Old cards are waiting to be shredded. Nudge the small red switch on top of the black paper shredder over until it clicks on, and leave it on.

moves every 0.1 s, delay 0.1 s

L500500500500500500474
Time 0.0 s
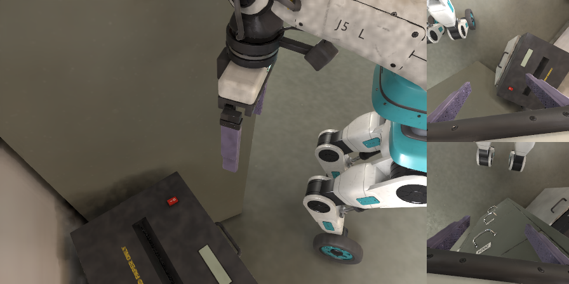C552 R537599433500600500461500408128e586548488 L509595332500600500462500408128e569535287

L494506500500498502500
L486515501501496504460
L477525502501494507460
L468533503502491510460
L464538503502489511460
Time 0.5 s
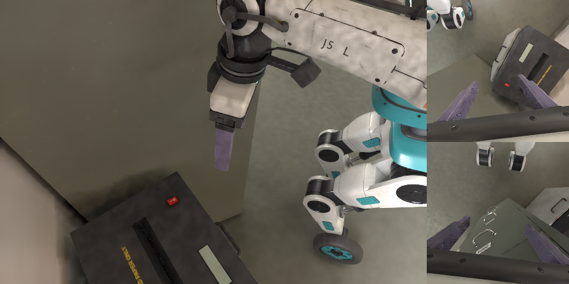C552 R537599433500600500461500408128e586548488 L499605332490600501471498404076e566537287

L463540502502489512460
L463540502502490513471
L464540502502490513464
L465540503502489512500
L466540502503489512500
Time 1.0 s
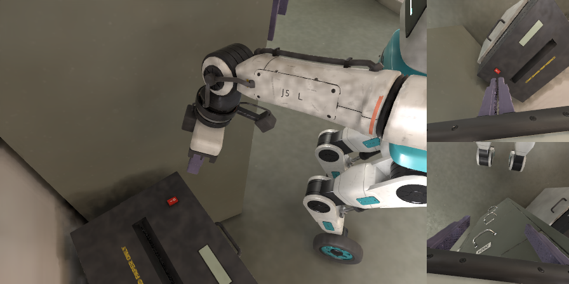C552 R537599433500600500461500408128e586548488 L479627333469595499491497400000e558541292

L467541501503489513500
L468542501502489513500
L473541502502492510500
L479539502
L485533500
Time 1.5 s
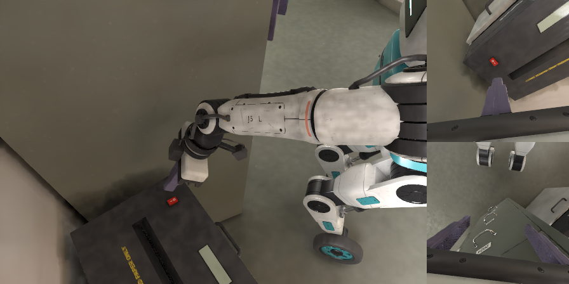C552 R537599433500600500461500408128e586548488 L464650334454589496507500400000e546547302

L490525500
L494515501500500501500
hold
hold
hold
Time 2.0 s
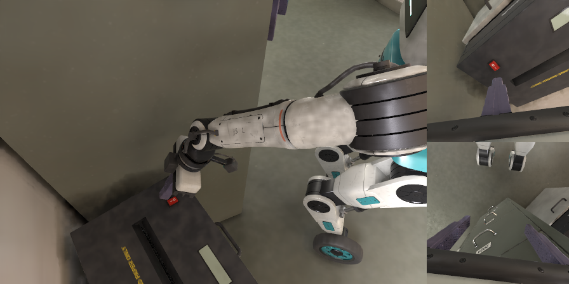C552 R537599433500600500461500408128e586548489 L461657334453588496507500400000e542551305

L500501499
L500506499
L499511499
L499513500
L500514500
L500512500
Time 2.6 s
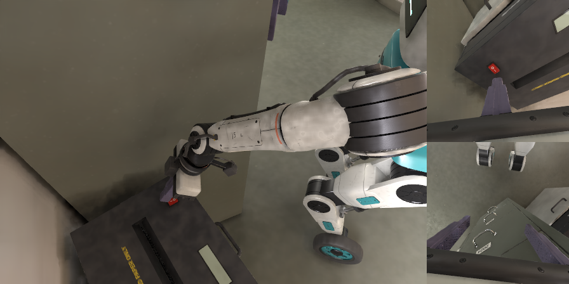C552 R537599433500600500461500408128e586548489 L461662334453588496507500400000e541553307

L499510500
L500509500
L500508500e496501507
L501506500e496500507
Le498499504
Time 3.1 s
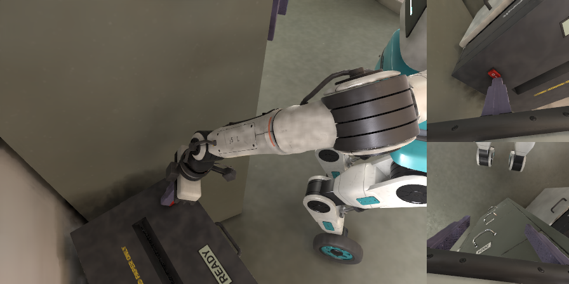C552 R537599433500600500461500408128e586548488 L461667334453588496507500400000e539554310

hold
hold
hold
hold
hold
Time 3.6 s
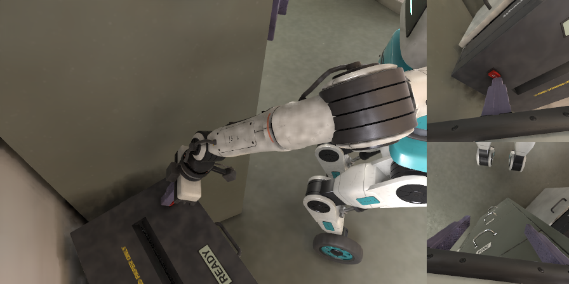C552 R537599433500600500461500408128e586548489 L461667334453588496507500400000e539554310

hold
L502492500500500500526
L504479501500500500540
L510463501500500500540
L518455501500500499540
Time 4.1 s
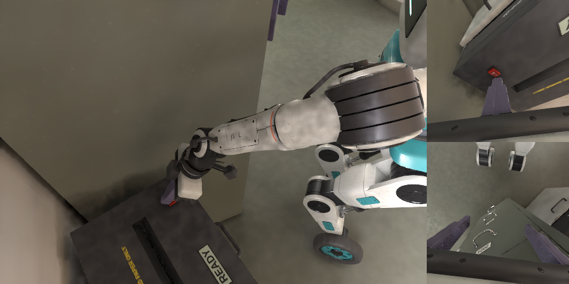C552 R537599433500600500461500408128e586548489 L461662334453588496507500400000e541551308

L524454501500500499540
L527457502500500500540
L523467502500500500540
L517479501500500499540
L510490500500499499528
